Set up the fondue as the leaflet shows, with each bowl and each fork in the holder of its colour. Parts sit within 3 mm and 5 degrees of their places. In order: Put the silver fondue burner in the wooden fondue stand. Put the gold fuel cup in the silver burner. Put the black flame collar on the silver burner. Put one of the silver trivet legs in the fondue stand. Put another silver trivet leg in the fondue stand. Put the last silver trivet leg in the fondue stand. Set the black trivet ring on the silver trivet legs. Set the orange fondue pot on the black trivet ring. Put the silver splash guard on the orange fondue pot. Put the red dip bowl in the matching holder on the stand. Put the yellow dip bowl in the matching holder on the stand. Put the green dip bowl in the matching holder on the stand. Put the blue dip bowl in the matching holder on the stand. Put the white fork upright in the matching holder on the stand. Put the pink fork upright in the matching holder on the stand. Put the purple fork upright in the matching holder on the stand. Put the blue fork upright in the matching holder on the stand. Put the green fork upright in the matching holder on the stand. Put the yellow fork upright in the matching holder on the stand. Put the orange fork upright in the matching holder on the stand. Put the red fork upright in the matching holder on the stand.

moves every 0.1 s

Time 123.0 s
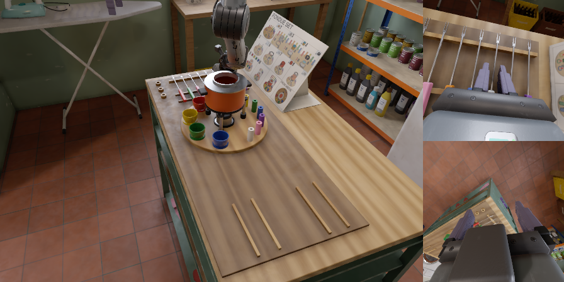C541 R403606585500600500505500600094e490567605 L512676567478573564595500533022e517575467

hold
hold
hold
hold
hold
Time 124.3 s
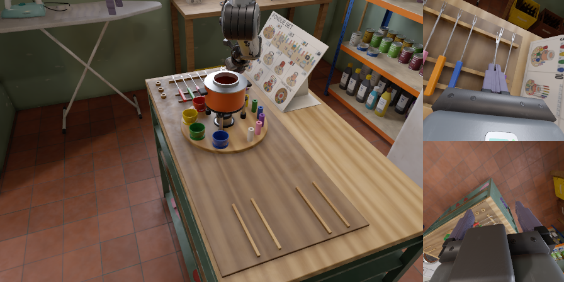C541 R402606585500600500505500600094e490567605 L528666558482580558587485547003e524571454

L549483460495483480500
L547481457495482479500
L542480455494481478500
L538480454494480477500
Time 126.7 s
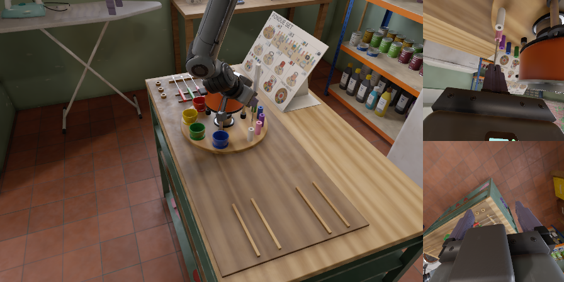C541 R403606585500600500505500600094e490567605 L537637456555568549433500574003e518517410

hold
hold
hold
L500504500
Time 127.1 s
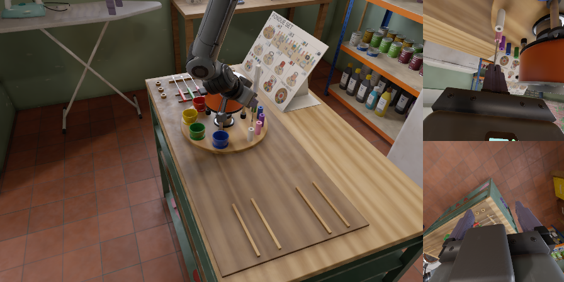C541 R403606585500600500505500600094e490567605 L537637456555568549433500575003e518518410

L500508500
L500508500
L500507500
L500505500
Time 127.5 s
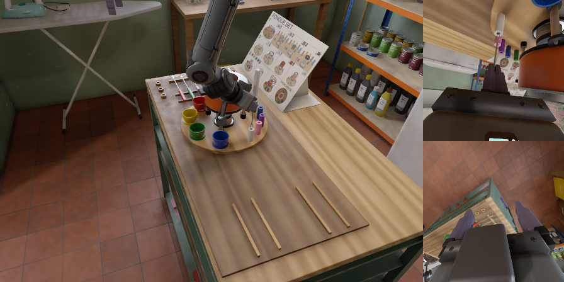C541 R403606585500600500505500600094e490567605 L537641456555568549433500575003e518521411

hold
hold
hold
L500506500
L500513500
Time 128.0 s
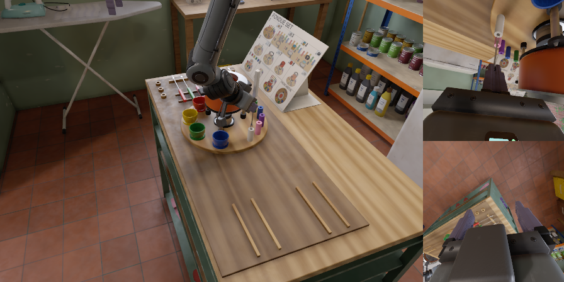C541 R403606585500600500505500600094e490567605 L537642455555568549433500575003e517522411

L500518500500500499500
L499518499
L498515499
L499511499
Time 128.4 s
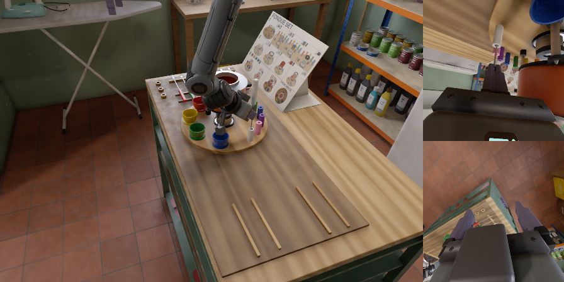C541 R403606585500600500505500600094e490567605 L537650455555567549433500575003e516529414

L499508499
L498506498
hold
L499502499
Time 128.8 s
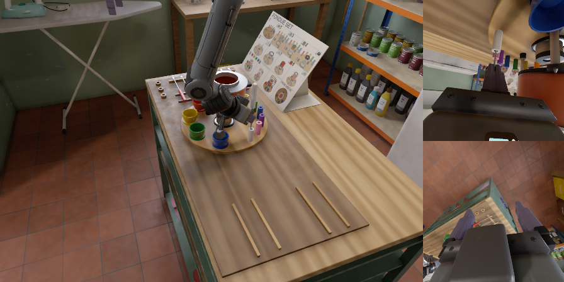C541 R403606585500600500505500600094e490567605 L537652455556567549433500575003e516532416

L499501499
L499500499500499500515
hold
hold
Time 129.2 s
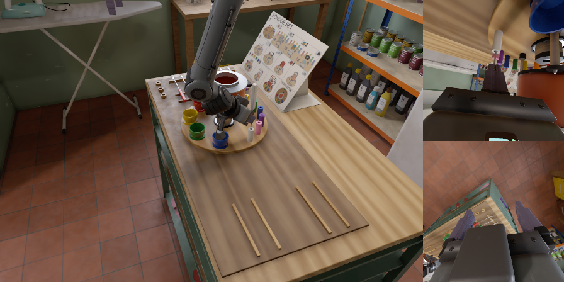C541 R403606585500600500505500600094e490567605 L537652455555566550433500574003e516532416

hold
hold
hold
hold
hold
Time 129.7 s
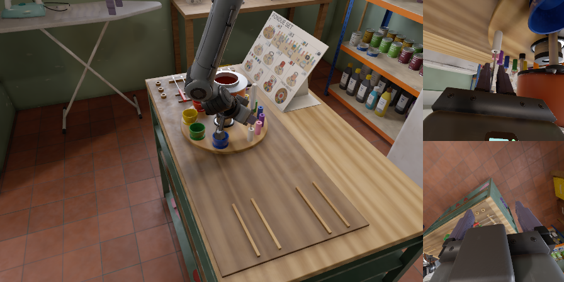C541 R403606585500600500505500600094e490567605 L536652455555567550433500574018e516532416

L495493495
L488485490
L484476486
L486469487
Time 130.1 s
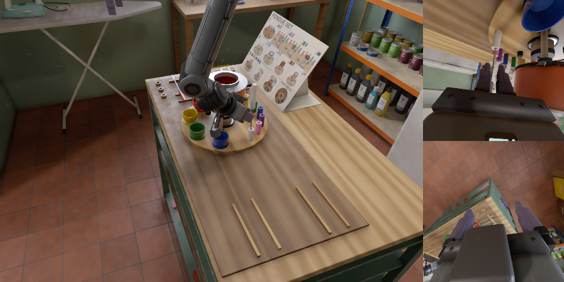C541 R402606585500600500505500600094e490567605 L532646451555567550433500574018e515527413

L491460491
L495452496
L498449499
L500448500
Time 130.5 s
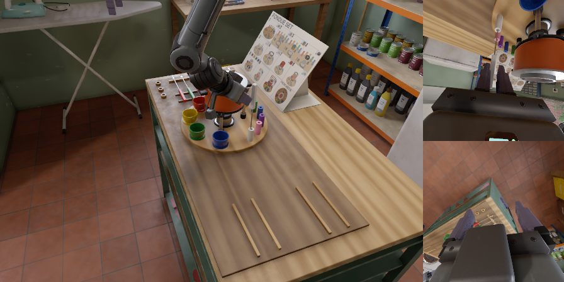C541 R403606585500600500505500600094e490567605 L529626448555567549433500574018e518509408

L500448500
L500447500
L500447501e514454500
L501448501e516457503
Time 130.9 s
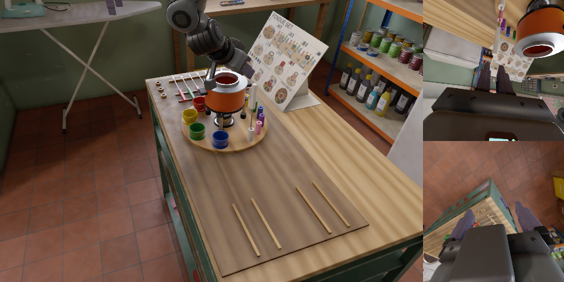C541 R402606585500600500505500600094e490567605 L529603448555568549433500574018e523488406

L500451500
L500456500
L500466500
L500477500
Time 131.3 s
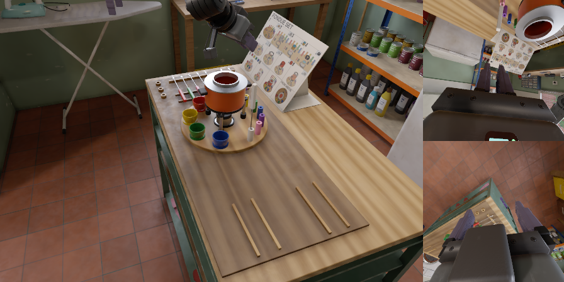C541 R403606585500600500505500600094e490567605 L530584448555567549433501574018e529472409

L500488501
hold
L500500500
hold
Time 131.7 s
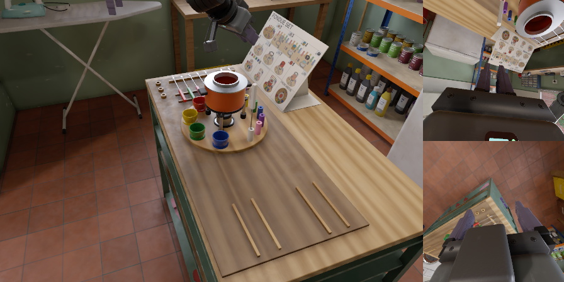C541 R403606585500600500505500600094e490567605 L529581449555567550433500574018e530469410

hold
B501497504
B502492511
B503486519
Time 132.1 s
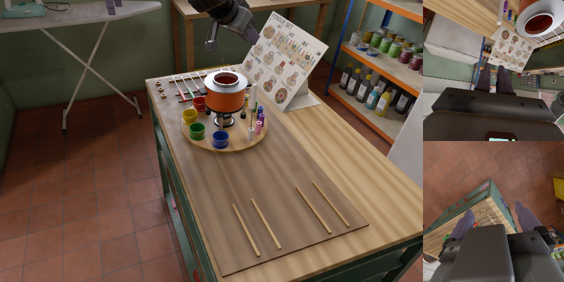C541 R402606584500600500503500600094e489567605 L531581450554567551432500573018e532469411

B504480527
B506474534
B508468541
B509463548
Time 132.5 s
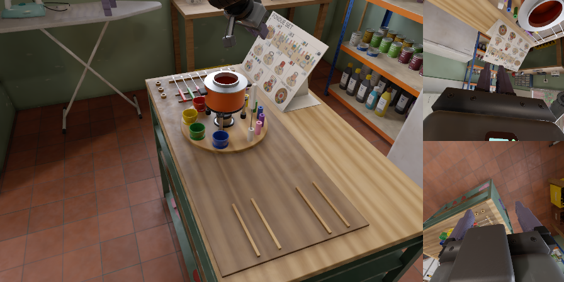C541 R397606581500600500493500600094e481567611 L539581460549567556425500566018e544469422

B510459554
B512456560
B513452565
B514448570
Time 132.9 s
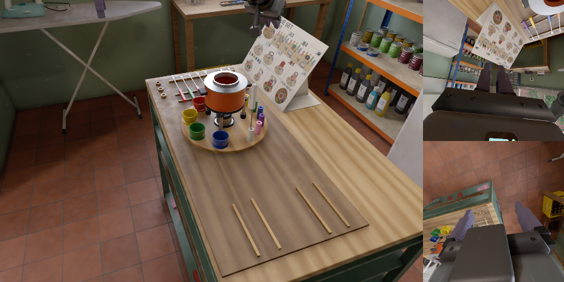C541 R389606574500600500475500597094e467567619 L550581481538567564414500551018e562469444

B515445573
B516443577
B516441579
B517440581
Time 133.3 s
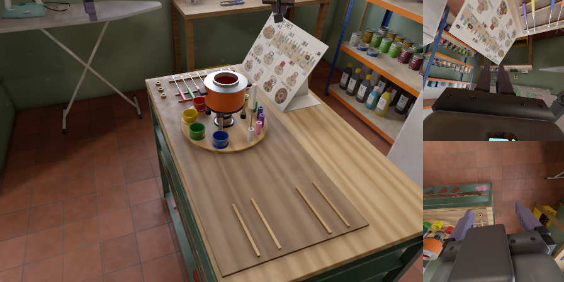C541 R381606564500600500453500589094e446567625 L560581511522567571404500530018e580469478

B517439582
B517439582
B517440581
B517441580
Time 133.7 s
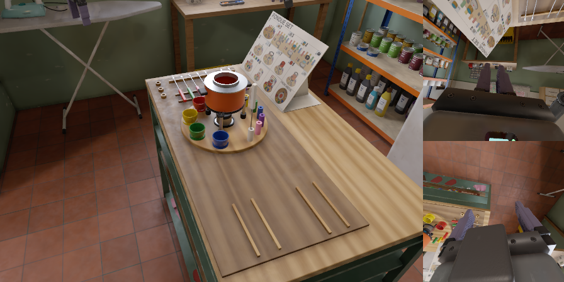C541 R376606551500600500433500574094e423567626 L562581544504567574400500505018e590469517

B517442578
B516444576
B515446572
B513450567
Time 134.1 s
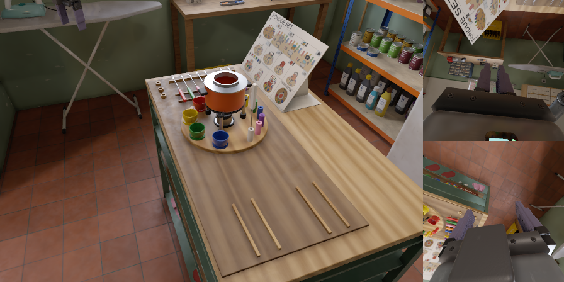C541 R373606538500600500417500556094e402567622 L556581574486567573402500481018e589469554

B512454562
B511457557
B510461552
B508466545
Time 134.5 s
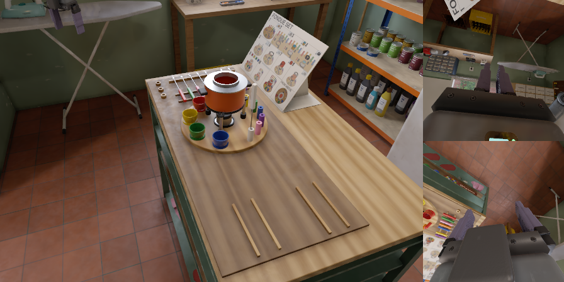C541 R373606528500600500409500541094e387567616 L547581596474567569407500464018e583469582

B507472538
B505477531
B504483524
B502488516
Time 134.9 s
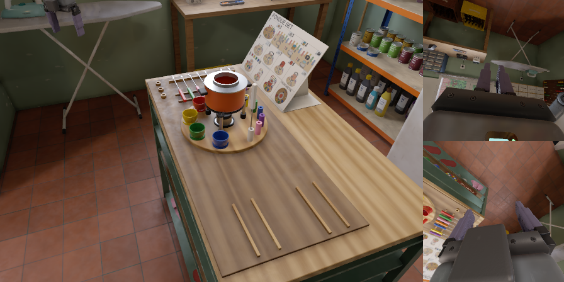C541 R375606522500600500405500531094e380567611 L540581608467567566411500455018e578469597

B501494507
hold
hold
hold
